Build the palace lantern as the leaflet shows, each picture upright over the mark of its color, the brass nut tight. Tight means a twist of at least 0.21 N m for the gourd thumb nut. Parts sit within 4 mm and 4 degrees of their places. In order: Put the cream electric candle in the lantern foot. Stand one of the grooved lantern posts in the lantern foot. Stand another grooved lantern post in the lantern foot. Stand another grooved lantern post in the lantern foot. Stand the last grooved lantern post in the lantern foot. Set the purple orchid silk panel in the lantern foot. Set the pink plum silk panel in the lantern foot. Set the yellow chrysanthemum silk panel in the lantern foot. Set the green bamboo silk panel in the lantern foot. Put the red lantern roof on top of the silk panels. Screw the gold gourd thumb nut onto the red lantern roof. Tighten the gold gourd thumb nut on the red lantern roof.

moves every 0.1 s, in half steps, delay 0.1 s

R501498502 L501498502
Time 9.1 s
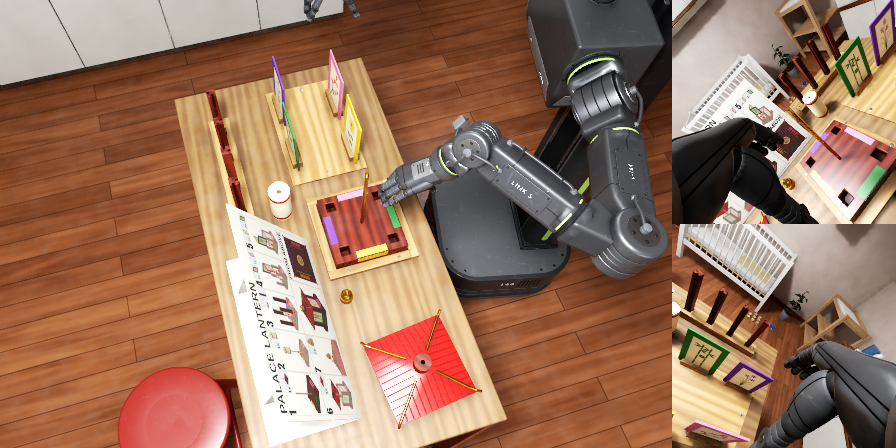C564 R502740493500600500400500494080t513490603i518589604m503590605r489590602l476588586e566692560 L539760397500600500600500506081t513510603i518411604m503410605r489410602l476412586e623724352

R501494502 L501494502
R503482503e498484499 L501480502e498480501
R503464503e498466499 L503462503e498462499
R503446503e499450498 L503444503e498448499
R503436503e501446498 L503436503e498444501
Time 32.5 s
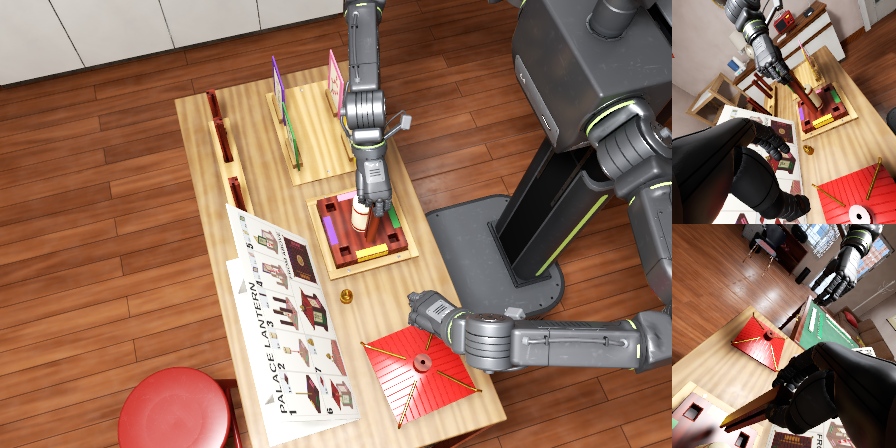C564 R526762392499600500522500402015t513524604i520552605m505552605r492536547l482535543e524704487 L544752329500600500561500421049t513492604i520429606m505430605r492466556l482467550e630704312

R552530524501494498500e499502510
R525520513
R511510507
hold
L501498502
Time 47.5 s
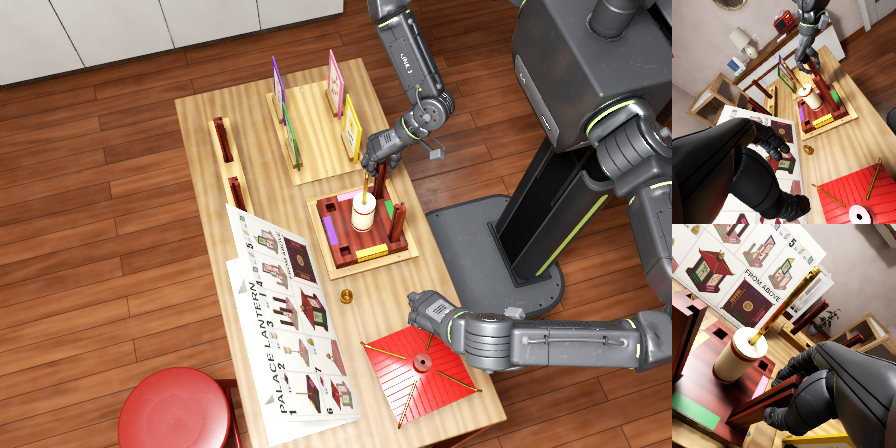C564 R528784424499600500402499481019t513520605i520551605m505553606r492536547l482535542e526694483 L544752329500600500561500421049t513492604i520429606m505430605r492466556l482467550e630704312

R501476502t500495500i500508500m500507500r500499503l500499501e506478500
R501460502t500498500l500499504
R497438505t500501500r500499506
R484426512t500501500i500503500m500502500r500500504
R453438529t500498500i500503500m500503500r500500502l500499504
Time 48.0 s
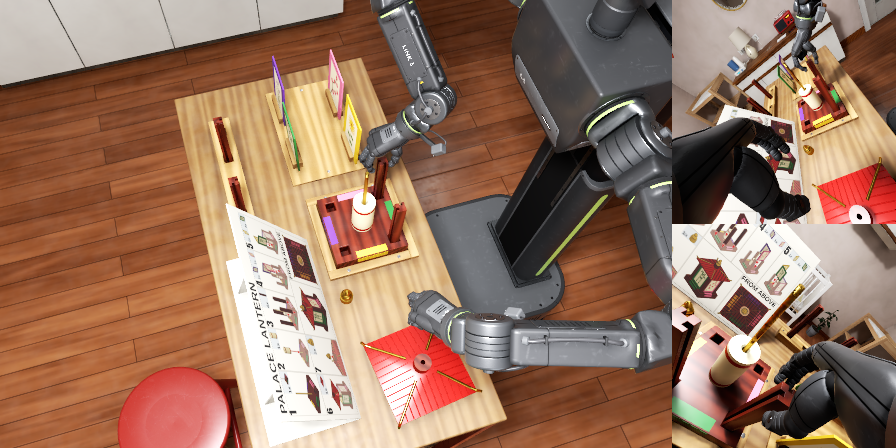C564 R528778424499600500402499481030t513517605i520560605m505561605r492535550l482534546e527689484 L544752329500600500561500421049t513492604i520429606m505430605r492466556l482467550e630704312

R420462545500498500500t500498500r500500502e513470576
R395478551500496500500l501499502e508498587
R387484550500496500500r500500502l501500501e501530596
R384486548500496500500e498550591
R382490545500496500500r500499501e498556576
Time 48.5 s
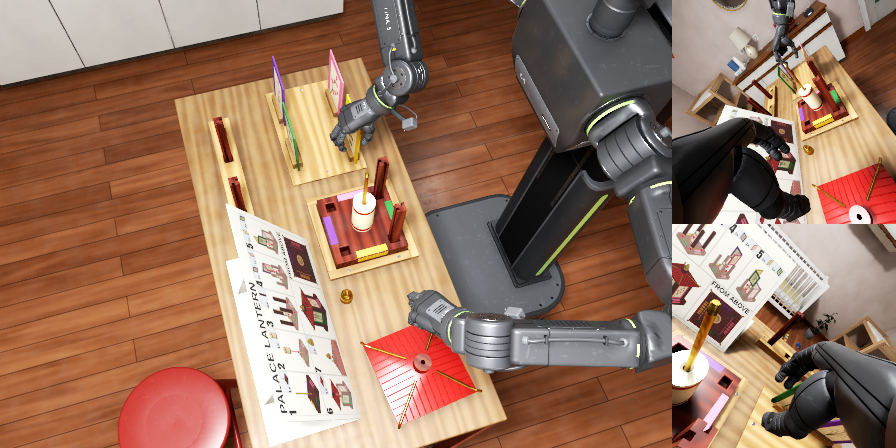C564 R510769432500600500402499479034t513516605i520563605m505563606r492535554l482532549e529685502 L544752329500600500561500421049t513492604i520429606m505430605r492466556l482467550e630704312

R381492543500494500500e501542552
R382494539
R381494536499496502500
R382496532499496502500
R380498532499496502500
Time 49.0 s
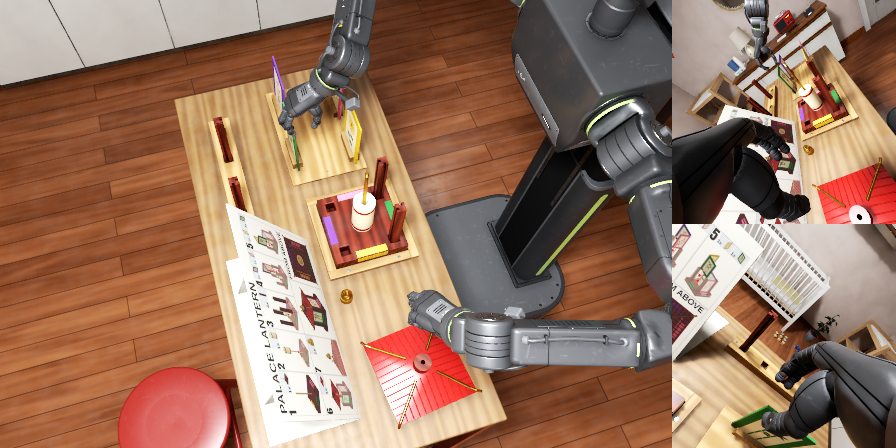C564 R483767441501600500403501475035t513516605i520563605m505564606r492534555l482533550e529693514 L544752329500600500561500421049t513492604i520429606m505430605r492466556l482467550e630704312

R378500529499496502500e487520470
R379502528
R380502524
R386504523
R395508522
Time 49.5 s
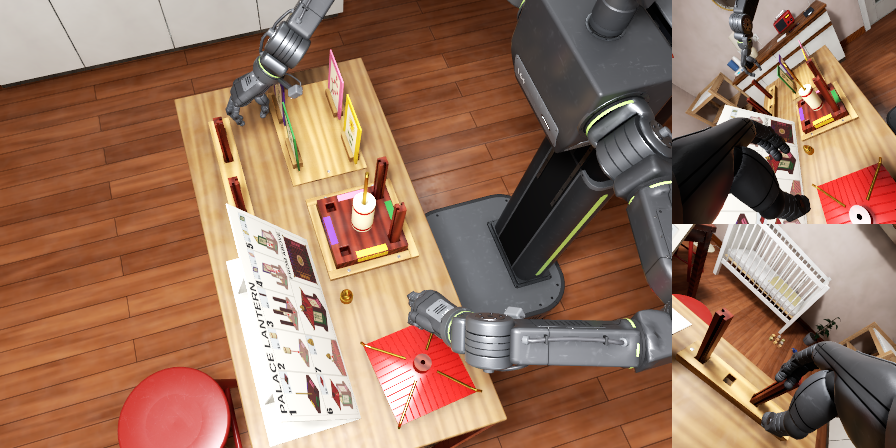C564 R456767447501600500404501473035t513516605i520563605m505564606r492534555l482533550e526699507 L544752329500600500561500421049t513492604i520429606m505430605r492466556l482467550e630704312

R421516516
R450520509
R478516504
hold
hold
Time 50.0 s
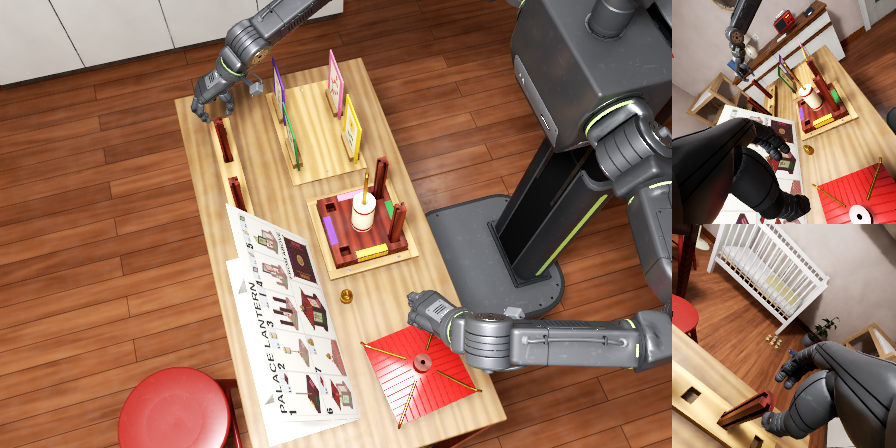C564 R439770451501600500404501473035t513516605i520563605m505564606r492534555l482533550e524710497 L544752329500600500561500421049t513492604i520429606m505430605r492466556l482467550e630704312

hold
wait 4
R504498501
hold
hold
R504516501
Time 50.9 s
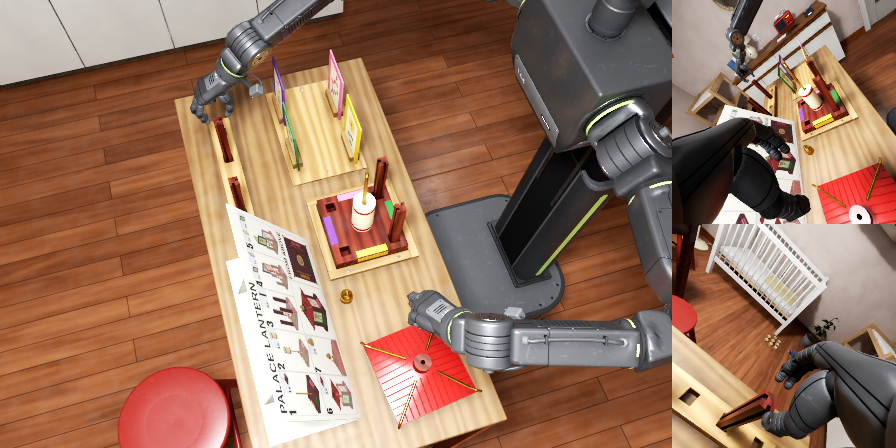C564 R439771450500600500404500473035t513516605i520563605m505564606r492534555l482533550e523710496 L544752329500600500561500421049t513492604i520429606m505430605r492466556l482467550e630704312

R504532501t500503500i500497500m500497500
R503540503t500505500i500495500m500494500
R503536503t500505500i500494500
R503522503t500505500i500494500m500494500
Rt500504500i500494500m500494500
